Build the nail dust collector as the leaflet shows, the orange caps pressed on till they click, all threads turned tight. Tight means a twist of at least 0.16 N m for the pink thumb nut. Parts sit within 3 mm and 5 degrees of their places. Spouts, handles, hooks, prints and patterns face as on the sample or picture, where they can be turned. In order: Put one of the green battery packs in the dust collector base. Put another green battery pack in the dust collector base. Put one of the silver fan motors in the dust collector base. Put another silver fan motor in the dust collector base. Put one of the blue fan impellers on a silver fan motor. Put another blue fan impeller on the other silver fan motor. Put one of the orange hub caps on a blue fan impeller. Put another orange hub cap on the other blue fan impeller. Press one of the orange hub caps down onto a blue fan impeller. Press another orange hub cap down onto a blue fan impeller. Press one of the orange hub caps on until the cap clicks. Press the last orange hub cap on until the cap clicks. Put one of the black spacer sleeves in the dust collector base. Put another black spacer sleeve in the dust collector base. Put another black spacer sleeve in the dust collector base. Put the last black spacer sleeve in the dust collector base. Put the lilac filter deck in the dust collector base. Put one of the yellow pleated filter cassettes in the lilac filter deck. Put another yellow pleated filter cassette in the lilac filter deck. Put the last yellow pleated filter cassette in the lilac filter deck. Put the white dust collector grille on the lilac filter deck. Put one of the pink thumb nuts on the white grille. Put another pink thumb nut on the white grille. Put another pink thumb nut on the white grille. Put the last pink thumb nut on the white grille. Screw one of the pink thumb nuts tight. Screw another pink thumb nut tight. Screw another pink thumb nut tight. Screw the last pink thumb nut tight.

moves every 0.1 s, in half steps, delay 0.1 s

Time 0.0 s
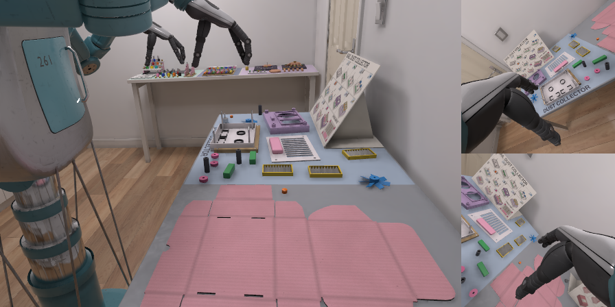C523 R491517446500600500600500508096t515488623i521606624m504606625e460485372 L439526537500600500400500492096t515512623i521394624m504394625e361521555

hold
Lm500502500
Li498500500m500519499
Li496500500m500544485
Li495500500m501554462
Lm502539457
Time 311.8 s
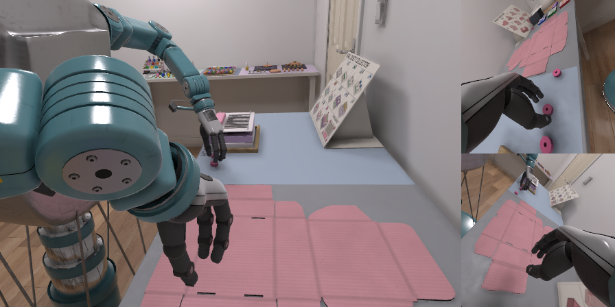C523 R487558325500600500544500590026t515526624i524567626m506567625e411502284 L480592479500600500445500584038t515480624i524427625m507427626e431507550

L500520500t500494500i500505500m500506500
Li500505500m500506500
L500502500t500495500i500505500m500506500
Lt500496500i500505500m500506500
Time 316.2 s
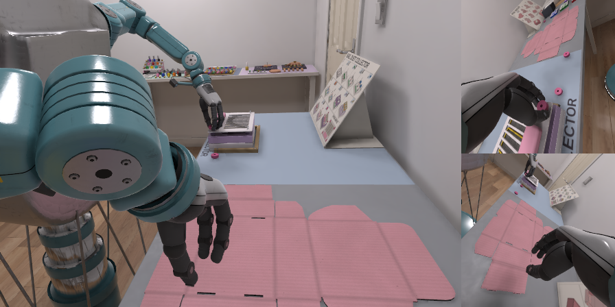C523 R487558325500600500544500590026t515526624i524567626m506567625e411502284 L478577511501600500437501577018t515471625i524437626m507439626e411488553

L500500500t501500500i500501500m500501500
Lt500501500i500499500m500499500
Lt500501500i500498500m500498500
Lt500502500i500497500m500498500
Lt500503500i500497500m500497500
Lt500504500i500496500m500493500
Lt500502500
hold
L500494500
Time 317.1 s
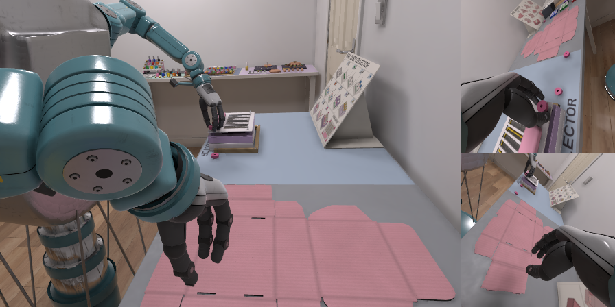C523 R487558325500600500544500590026t515526624i524567626m506567625e411502284 L478577512500600500437500577029t515476625i524431625m507431626e411488553

L500474500
L500454496500498500500
L503458469500490500500
L505480439500482500500t500502500i500498500m500499500
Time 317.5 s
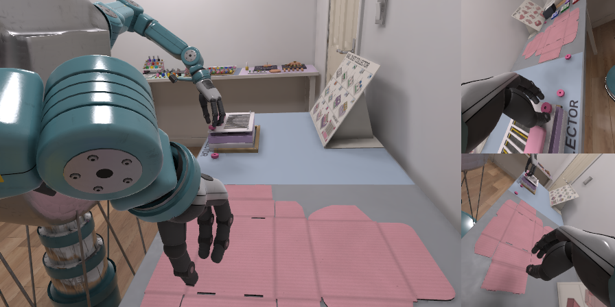C523 R487558325500600500544500590026t515526624i524567626m506567625e411502284 L478572511501600500436500577030t515476625i524431626m507430626e408486553

L506512423499482502500t500504500i500496500m500497500
L505534421499486502500
L505558444498488499500
L503574476498488499500
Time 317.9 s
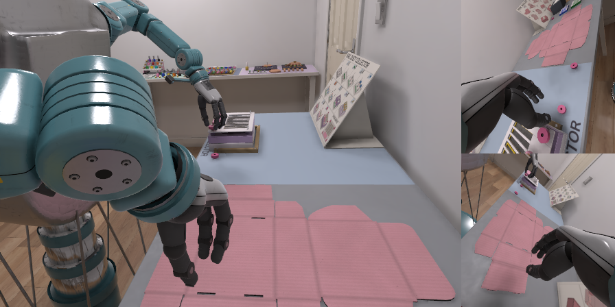C523 R487558325500600500544500590026t515526624i524567626m506567625e411502284 L479573497500600500428500570036t515479625i524428626m507428626e415488553

L500570496
L499554502500496500500
L499530502
hold
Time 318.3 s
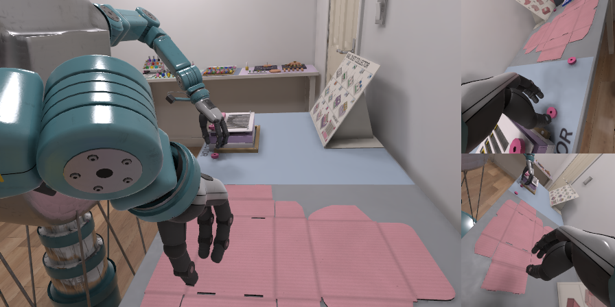C523 R487558325500600500544500590026t515526624i524567626m506567625e411502284 L479587494500600499424500565037t515480625i524427626m507427626e422496553

hold
hold
hold
L501518503
L502536504
